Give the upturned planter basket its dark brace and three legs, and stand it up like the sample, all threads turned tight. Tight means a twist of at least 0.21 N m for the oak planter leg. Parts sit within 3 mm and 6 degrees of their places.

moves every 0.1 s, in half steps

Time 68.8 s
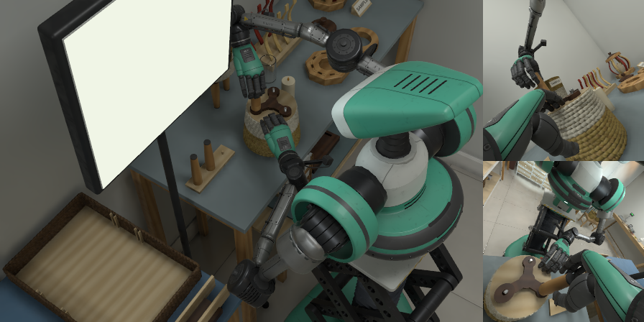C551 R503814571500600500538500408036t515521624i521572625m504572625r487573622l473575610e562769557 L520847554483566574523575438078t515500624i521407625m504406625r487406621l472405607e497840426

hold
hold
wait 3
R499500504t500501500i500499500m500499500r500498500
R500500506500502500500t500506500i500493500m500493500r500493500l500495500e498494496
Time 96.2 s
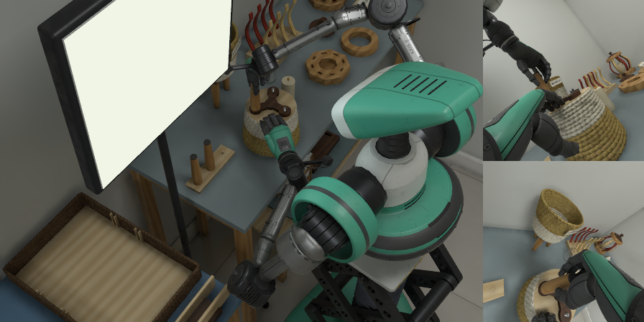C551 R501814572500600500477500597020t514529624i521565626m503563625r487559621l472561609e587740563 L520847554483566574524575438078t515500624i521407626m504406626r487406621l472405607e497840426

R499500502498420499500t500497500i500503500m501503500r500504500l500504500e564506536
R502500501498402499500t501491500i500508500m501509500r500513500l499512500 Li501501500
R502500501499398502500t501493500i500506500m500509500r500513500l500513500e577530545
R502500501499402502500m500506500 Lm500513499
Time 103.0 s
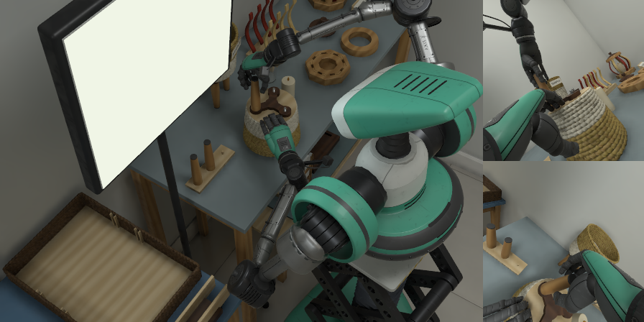C551 R502814572501600500413501550035t513521624i522571626m504572625r487571622l472573609e605746573 L520847554483566574523575438078t515500624i521407625m504407625r487406621l472405607e497840426

R500500500499410502500t501500501i499501500e533576541
R500500500497412500500e519594540 Lm500514499
R500500503497410500500e497598531
R502500504497408500500
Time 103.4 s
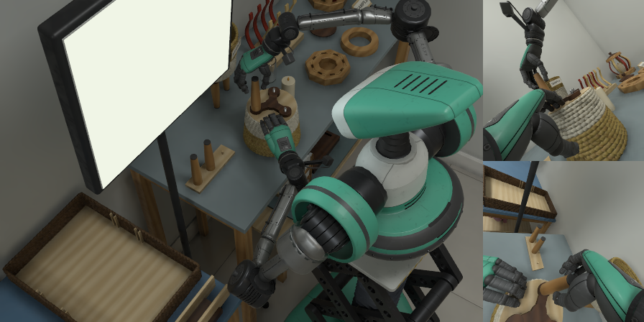C551 R502814572501600500403501477036t514521625i521572626m504572625r487573622l472575609e609764581 L520847554483566574523575438078t515500624i521407625m504407625r487406621l472405607e497840426

R500500503497424503500
R498500499497448503500
R500500500499472502500
R500502500500490500500
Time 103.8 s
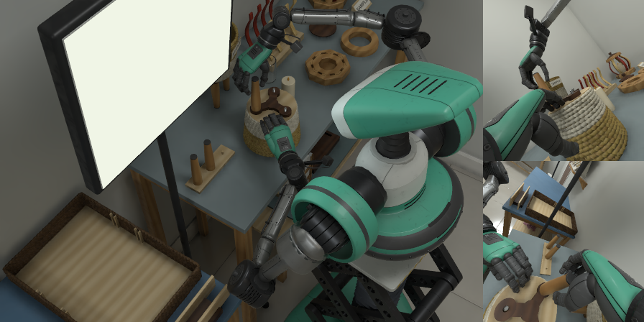C551 R502814572500600499416499446036t514521625i521572626m504572625r487573622l472575609e604771581 L520847554483565574523575438077t515500624i521407625m505407625r487406621l472405607e497840426

Li500501501
Lm499513500
Rt501503500i500498500m500499500r500499500l500499500
R502500501t501509500i500492500m500493500r500493500l500493500
Rt500510500i500491500m500491500r500491500l500491500 Li500501500
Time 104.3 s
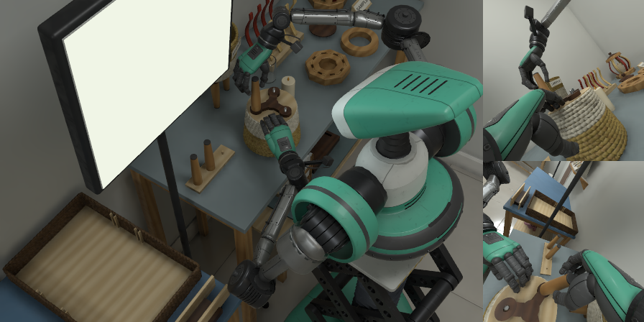C551 R502814572500600499416500446034t515522625i521571626m504572625r487572622l472575609e604771581 L520847554483565574523575438078t515500624i521407626m504407625r487406621l472405607e497840426

R502500501500502500500t501513497i500493498m500496499l501492500
Rt500501500i500497500m500498500r500498500l501498500
Rt500503499i500498500r500495500l500495500 Li500501499
R498498499500502500500t501516495i500490497m500495499r500495500l500495500 Lm500512499
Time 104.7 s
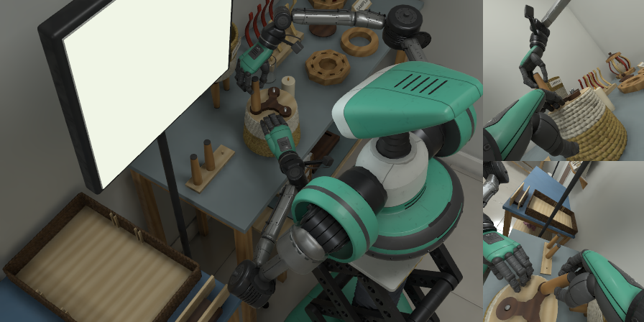C551 R503814572500600500415500447021t515529625i521565626m504565625r487564622l473566609e604771582 L520847554483565574523575438078t515500624i521407626m504407625r487406621l472405607e497840426

R500500500500514500500t503531488i500483494m500492497
R499500502500528500500t505536483i499480492m500491496
R497500500501548498500e524472499 Lm500512500
R497500500501570498500t506534484i498479492m500491496r500498500l500498500
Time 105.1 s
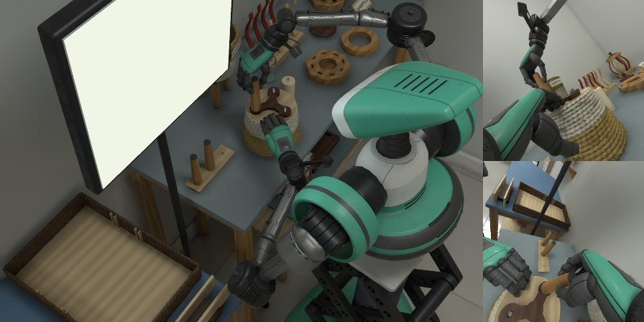C551 R503814572500600500406500466015t512533623i521563625m504563625r487559622l473561609e608768582 L520847554483565574523575438078t515500624i521407625m503407625r487406621l472405607e497840426

R496500502501584498500t508532485i499480492 Li500501501
R495500503501586498500t510529487i499482493l500499500
R495500503501586498500t513526490i498485495m501491497e490448484
R496500505503586500500t515523492i497488496
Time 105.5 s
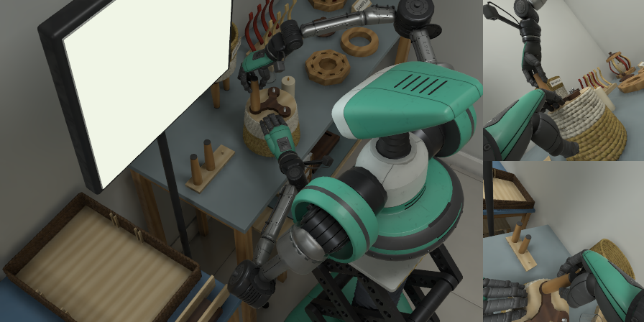C551 R502814572501600499402501519013t506534623i523560625m503564625r487558622l472560609e609759579 L520847554483566573523575438078t515500624i521406626m503406625r487406621l472405607e497840426

R496500505503562500500t517521493i497490496m501492497
R498500506500528500500t517518494i498492497m500493497
R500500506500508500500t516516495i498495498m500494498 Lm501514499
R502500507t504513496m501491497
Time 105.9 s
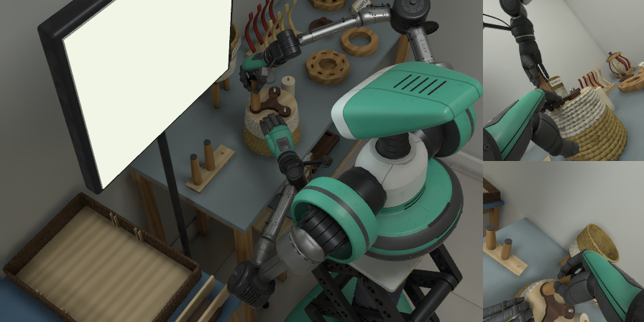C551 R501814572499600500414500552005t524541621i521557624m503564625r487557622l472560609e606755578 L520847554483566573523575438079t515500624i521406626m504406625r487406621l472405607e497840426

Rt494512496i499493498m501493498
Rt493509496 Li500502500m500514499
Rt493508497i500493498m501493498r500499500l500498500
Rt494507497i500494498r500498500 Lm500515499
Rt494504499i500496499m500494499
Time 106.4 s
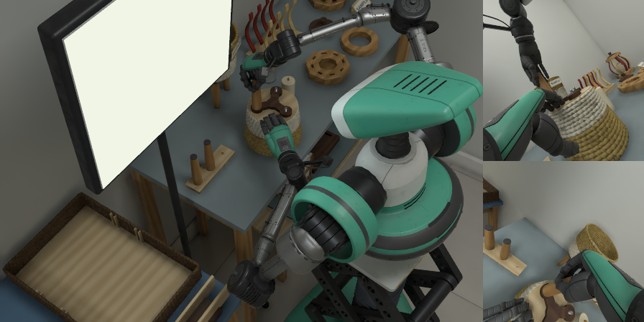C551 R501814572499600500415499552000t523545621i521555624m504563625r487556622l472558609e606755578 L520847554483566573523575438078t515500624i522406625m505406625r487406621l472405607e497840426

Rt493501500i500497500m500495499l500499500 Li500502500m499515499
Rt493498501i500499500m500496499r500499500l500499500
Rt493497501r500499500l500498500 Li499502500
Rt493496501i500501500r500498500
Rt493495501m500497499
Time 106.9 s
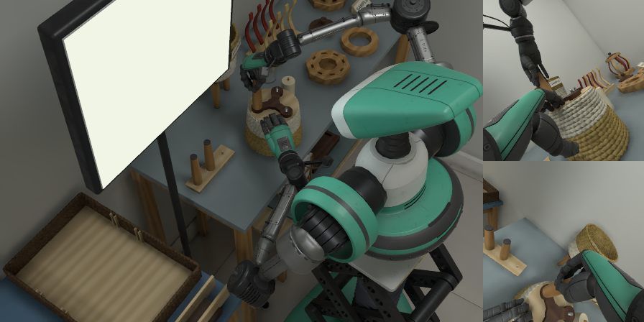C551 R501814572499600500415499552001t522542622i521556624m504562626r487554622l472556609e606755578 L520847554483566574523575438078t515500624i521407625m505406625r487406621l472405607e497840426

Rt493495502 Lm498515499
hold
Rt494495502i500501501
Rt494495502m500499500r500501500
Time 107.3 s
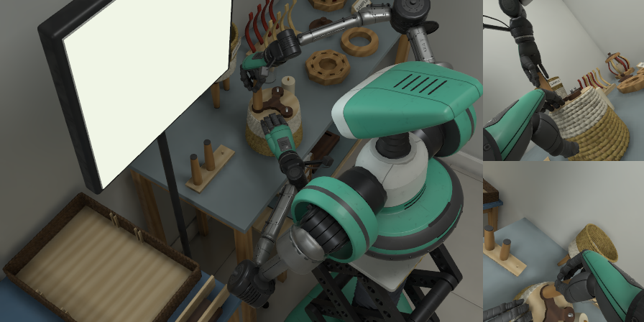C551 R501814572499600500415499552003t521541623i521557625m504561625r487554622l472556609e606755578 L520847554483566574523575438078t515500624i521407625m504406625r487406621l472405607e497840426

R503502503500496497500t494491502i500505501m500502500r500506501l499505501
R505502504500492497500t494483502i500512500m500509500r500515501l499513501
R508504509498486499500t494479502i500516500m500513500r500518500l499516500
R508502515497478500500t495483500i500513500m500511500r501512499l501516499
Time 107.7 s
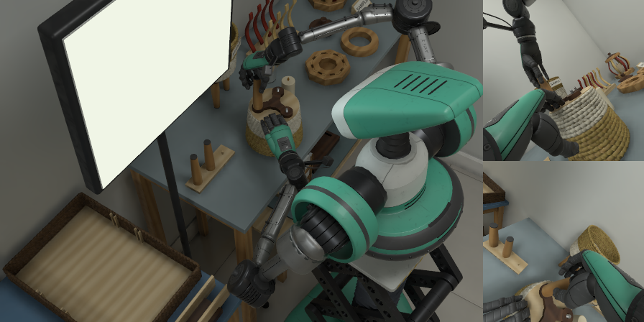C551 R503814573500600500411500545032t516524625i521571626m504571626r487569622l471570610e608756578 L520847554483566574523575438078t515500624i521407625m504407625r487406621l472405607e497840426

R505502512486466504500t498490499r500509499l501509499
R502502507469456508500t499496500l501506499
R501502508450456513500t500499500r500503500
R500502513434458513500t500501500
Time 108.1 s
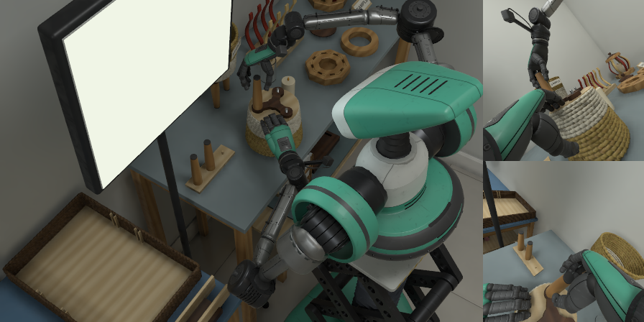C551 R503814574497596473401502516042t515517624i521575626m504575625r487575621l472578609e613766582 L520847554483566574523575438077t515500624i521407625m504407625r487406621l472405607e497840426

R498504514424462509500
R497506513420466505500
R495510503419472502500 Li501501501
R497514495418480498500e425594481 Lm500514500
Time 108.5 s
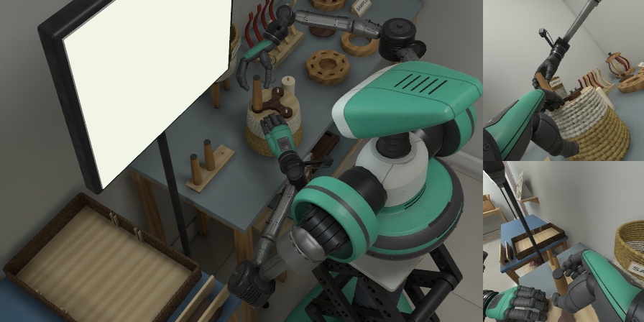C551 R503815574505571429400501494041t515518624i521575626m504575625r488576621l472578609e603783582 L520847554483565574523575438077t515500624i521407625m503407625r487406621l472405607e497840426

R500518482416490494500e441608474
R504520467416496491500e466610469 Li500501500
R506512453424498491500e493600471
R507504446437500491500e513590472
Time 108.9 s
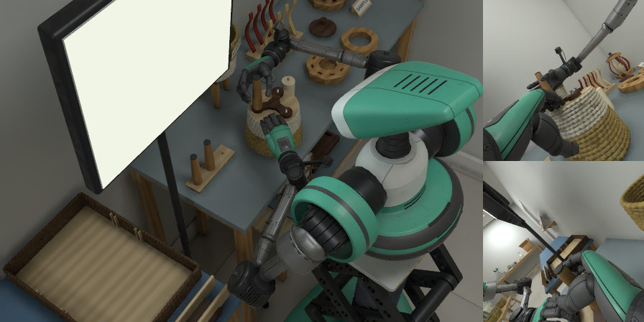C551 R504816565511512401401500489041t515518624i521575626m504575625r488576621l472578609e595805576 L520847554483565574523575439077t515500624i521407626m504407625r487406621l472405607e497840426

R506500450461500493500e521568478 Lm500513499
R505498463484500497500e519542484
R501500480496500499500e509520492
Li499500500
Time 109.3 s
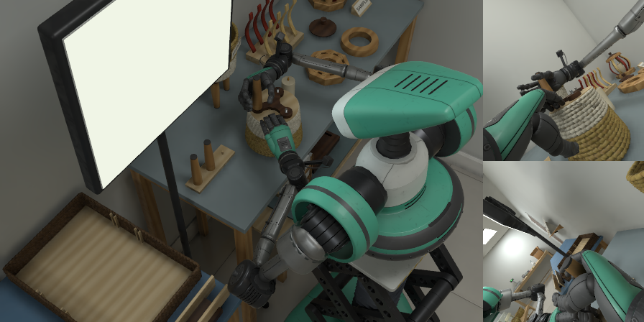C551 R505815558511500401401500489041t515518624i521575626m504575625r488576621l472578609e599815572 L520847554483565574523575438077t515500624i521407626m504407625r487406621l472405607e497840426

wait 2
R500500500 Lm500512500
Li501500500
Rt505502501i500504500m500501500
Rt529517498i501522499m500512502r500505501
Rt549538486i503543491m500534502r499520501l497509499
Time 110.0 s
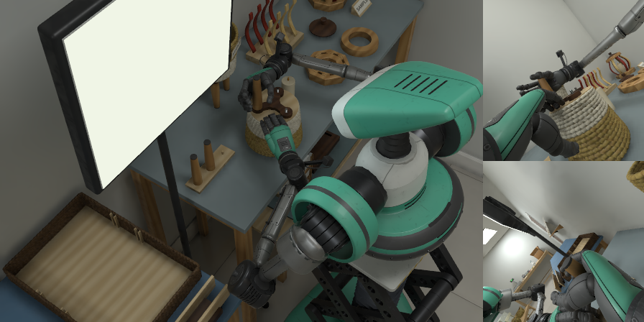C551 R505815558511500401401500489043t524522625i521582626m504578626r488577622l472578609e599815572 L520847554483565574523575438078t515500624i521406626m504407625r487406621l472405607e497840426

Rt547556468i505558475m500563487r497541495l493523494
Rt519564456i504543475m501561477r496553483l490534485 Li500501499
Rt495551460i502520485m501535482r497542481l491532480
Rt482536474i501508492m501511491l496518487 Lm501514499
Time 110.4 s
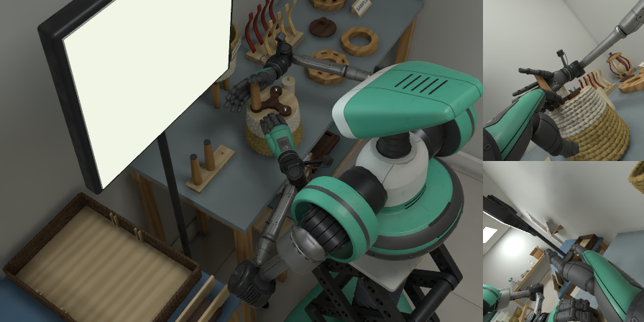C551 R505815558511503401401497489055t580572592i526639602m504646609r484632609l462612596e599815572 L520847554483565574523576439080t515500624i521405625m503405625r487405621l472405607e497840426

Rt481529482i500497503m500499500r499507494
Rt484517495i498457519m500479512r500491506l500499501 Li500503501r501501500
Rt476510503i495413503m500425513r503446517l502476514 Li500504501m502515499
Rt467499509i495412461m501399475r506406491l511434507 Lm502516499
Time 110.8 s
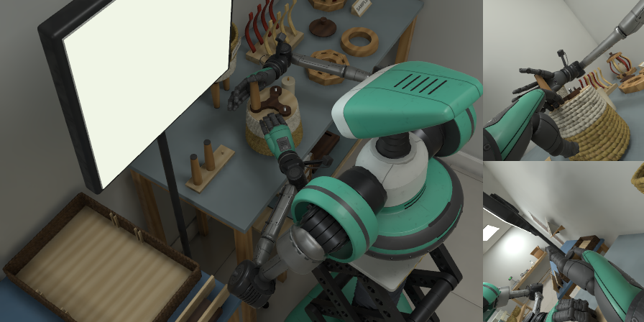C551 R505815558511503401401495488033t578575591i525613616m504633617r483632609l461617591e599815572 L520847554482565574523576439080t515500624i521405625m503405625r487405621l472405607e497840426

Rt462491509i497449445m501423442r506415451l516423474 Li499504501r500501500
Rt472492506r504455444l512448453 Li499504501
Rt484494502l507484459
Rt492498500i500501494m500500493l502500482 Lm499514500
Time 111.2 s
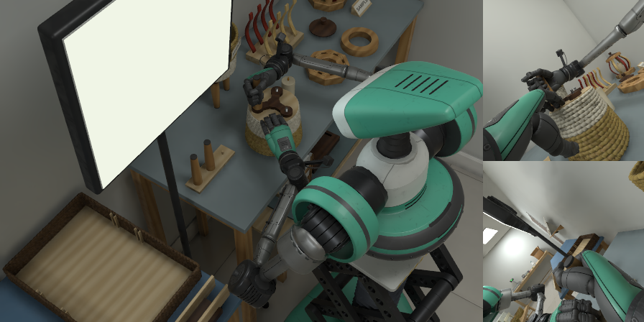C551 R506815558511500401401499489000t536567602i520541567m505540568r490536566l477536565e600816572 L520847554483566574523575438078t515500624i521407625m505407625r488406621l472405607e498840426

Rt495498500m500501496r500500496l501502489
Rt498497500i501502495m500502495r500501495l501503488
Rt500497499m500502495r499501494l501503490
R495502506498506496500i501503495m500501496r499501494l501503489
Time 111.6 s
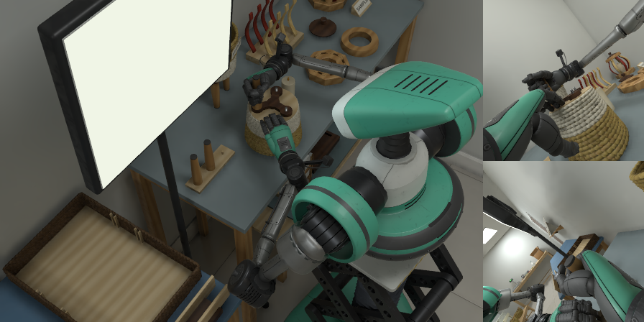C551 R505815557511501401401499489000t533563602i521540565m505539566r491535564l477535563e600816572 L520847554483566574523575438078t515500624i521407625m505406626r488406621l472405607e497840426

R489502504497520497500t501500499m500501496r499502493l501504489e528522495 Lm499515499
R485502503496530499500t501501500m500502496r500502493l501505488e543532492
R482500503496534499500i500504496m500502496r500503493l501505488 Lm499515499
R482500503497536497500r500504493l501506488
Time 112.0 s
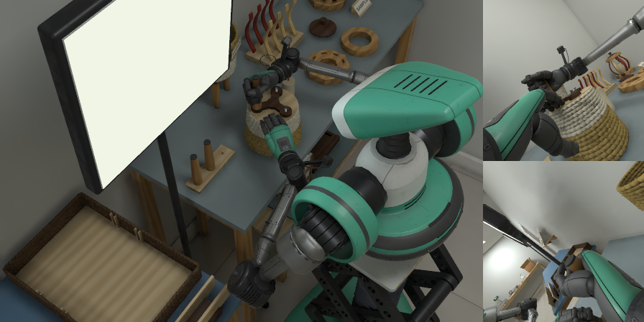C551 R502815557491501400400496509000t534563602i521540564m506538564r491534561l478533560e607821571 L520847554483566573523575438078t515500624i520407625m504406626r488406621l472405607e497840426

R480500502497536497500t500502500m500503497l501507488
R482500500496536499500i500504497r499505494l501507488
R482500500497536500500m500504497r499506494l500509488
R480500499497536500500i500505497r499507494 Li501502500
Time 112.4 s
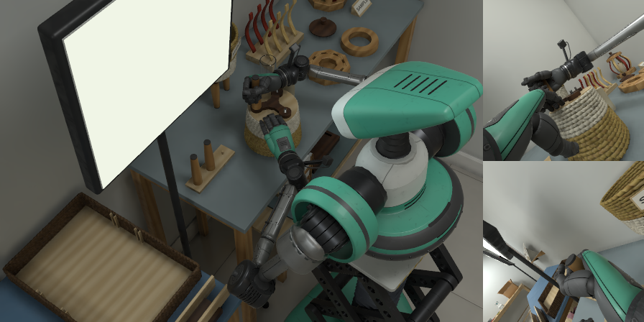C551 R497815558466502406406494534000t534564602i520541564m506538564r491533560l478533559e616824570 L519847554483565574523575439077t515500624i520407626m503407625r488406621l472405607e497840426

R479500500496536499500m499505498
R479502500496536499500r499508494 Lm502514499
R479502500496536499500m499505497r499508495
R480502502496536499500i501503496m500505497 Li500501500m503514499
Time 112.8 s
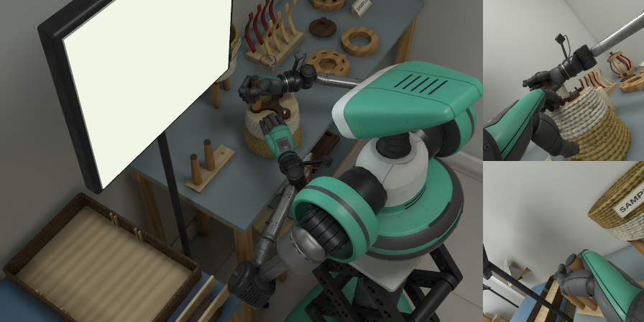C551 R493815560443502418418494557000t534565602i520543564m505540565r491534560l478532559e623824570 L519847554482565574524575439077t515500624i521408625m502407625r488406621l472405607e497840426

R479502503494538500500
R481502504494538500500l500510489 Li500500501
R482502506494538500500 Lm503512499
R484502507496538502500m500503496r498509496e493440533 Li501499500m503512500
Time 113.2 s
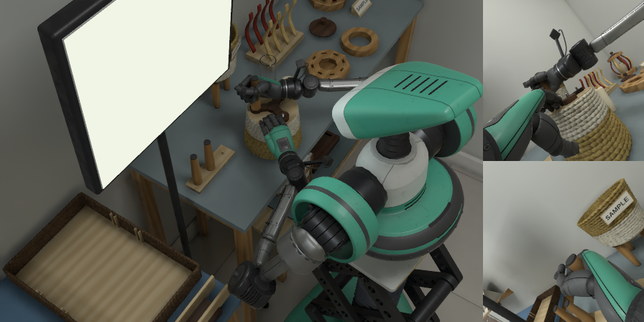C551 R489815562424502435435494576000t534565602i521542564m505541565r491533560l478532558e625817574 L519847554482565574524576439076t515500624i520408626m504409624r488406621l472405607e498841426

R484502510496540502500
R486504507494534500500l500510490 Lm502511501
R490504502i500503496m500503496r499509497 Lm501510501
Rl501511490 Li504500500
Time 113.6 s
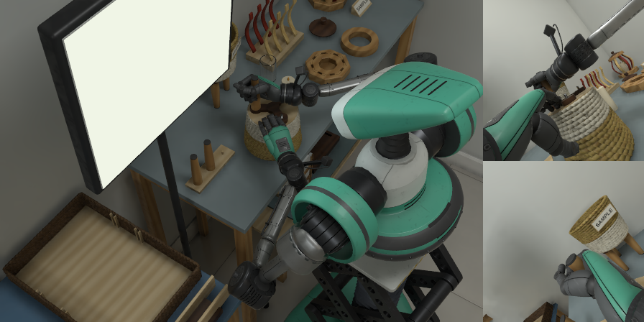C551 R488815565414502450449493586000t534565602i521542564m505541564r491533560l479532557e624809578 L519847553482565574525576439077t515500624i519407625m505408625r488406621l472405607e498841426

Ri500502496m500503496l501511491 Li504500500
hold
Li505500500m500510501
Rt500499501i500498504m500499500r500501499l498505497
Rt499488511i500494525m500498510r500500504l499505498
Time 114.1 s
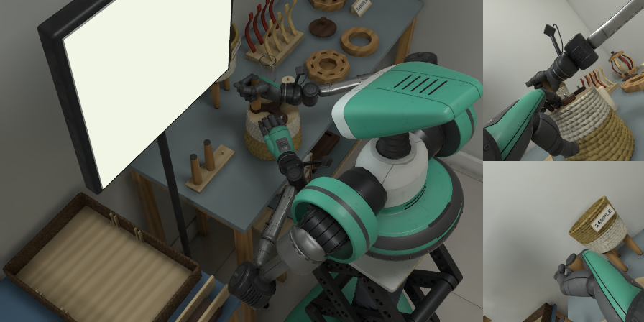C551 R488815565413502450450493586000t534565602i521542563m505540564r491534561l479532558e624809578 L519847553482565574525576439077t515500624i519407625m505408625r488406621l472405607e498841426

Rt495464523i500511552m500510540r499501525l499501510 Li506500500
Rt490443521i502549557m499542556r496531555l498512537 Lm500509501
Rt484443510i501565537m499565546r497562554l493544549 Li507500501
Rt487457499i500551509m499555521r498570531l493571530 Lm499509501
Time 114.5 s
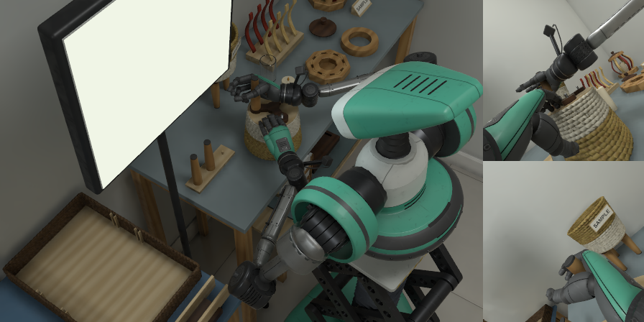C551 R487815566412501452452495587052t525511627i522581627m505575622r488560617l476543597e624809578 L519847553482565574525576439078t515500624i520406625m505407625r488406621l472405607e498841426

Rt490477496i499522498m499528503r500546505l496558507 Li506501501
R495502490i500509498m500510499l500529495
Rr500505499l501509496
Ri500503499l501504498 Lm498509500
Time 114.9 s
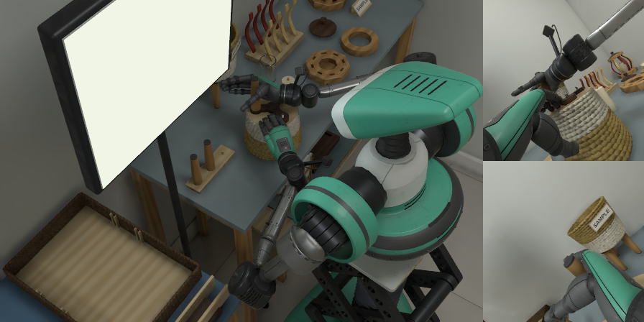C551 R487815565412501452452495588096t516488623i521605624m504605625r488606622l471602604e623809578 L519847553482565574524576439078t515500624i521406626m506407625r488406621l472405607e498841426

Rm500501500 Li505502500
Lm497508500
hold
Lm497508501
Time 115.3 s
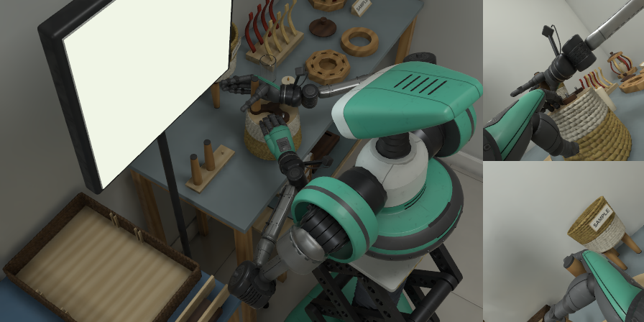C551 R487815565412501452452495588096t516488623i521605625m504606625r488607622l472604602e623809578 L519847554482565574524575439078t515500624i522406625m505407625r488406621l472405607e498841426

Li504502500
R497492495502500501500t499505501i500494501m500494500r500495500l500496502 Lm498508501
R501474496505496504500t499511501i500489501m500489500r500489500l500492504
R505448497516490506500t500512501i500489500m500488500r500489500l500492504
